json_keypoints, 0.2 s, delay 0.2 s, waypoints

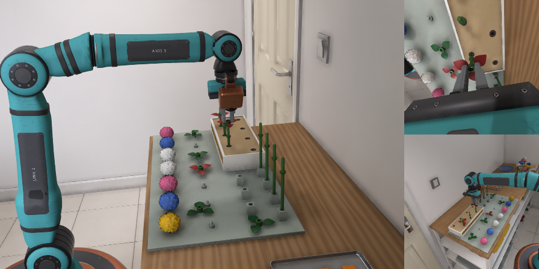R 664 106 157, 0 0 -100, 100 6 0, 15. Camera 572 -1054 595, 1 92 -39, 100 -3 -7
{"arm": {"points": [663.9, 106.1, 276.5, 646.3, 104.7, 156.6, 680.8, 106.7, 156.5]}}

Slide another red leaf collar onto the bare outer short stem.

{"arm": {"points": [663.5, 105.8, 248.1, 647.5, 104.4, 128.2, 679.0, 106.3, 128.1]}}
